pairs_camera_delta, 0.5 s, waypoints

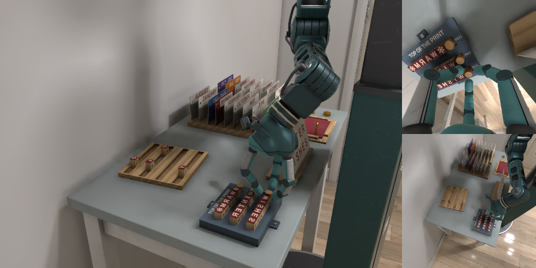R 144 116 749, -1 93 37, 100 0 3, 25, tips 0 -21 152, 18 10 151, -18 10 152. Base. Camera 472, -1 -90 -43

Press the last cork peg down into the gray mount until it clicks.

position x=+0 y=-11 z=-5 rotation rx=+0.1 ry=+0.0 rz=+0.0 grip=+2 thumb thumb_x=+0 thumb_y=-1 thumb_z=+1 index index_x=+2 index_y=+1 index_z=+1 middle middle_x=-1 middle_y=+0 middle_z=+0 | base forward=+0 left=+0 turn_left=+0.0
